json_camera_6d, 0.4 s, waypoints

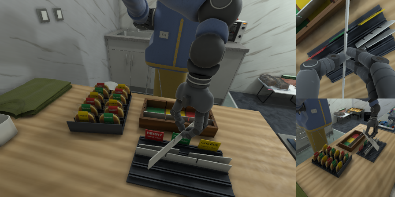R 127 105 472, -4 82 57, 68 44 -59, 0, tips 0 -11 176, 15 9 178, -15 9 177. Base. Camera 503, 5 -82 -57
{"arm": {"position": [0.127, 0.105, 0.472], "rotation": [0.734, -0.362, 0.574, 0.678, 0.441, -0.588], "gripper": 0.000, "thumb": [0.000, -0.011, 0.176], "index": [0.015, 0.009, 0.178], "middle": [-0.015, 0.009, 0.177]}, "base": [0.000, 0.000, 0.000]}

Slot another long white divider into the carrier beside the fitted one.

{"arm": {"position": [0.132, 0.076, 0.511], "rotation": [0.263, -0.560, 0.786, 0.965, 0.171, -0.201], "gripper": 0.000, "thumb": [0.000, 0.008, 0.166], "index": [0.015, -0.006, 0.171], "middle": [-0.015, -0.005, 0.171]}, "base": [0.000, 0.000, 0.000]}
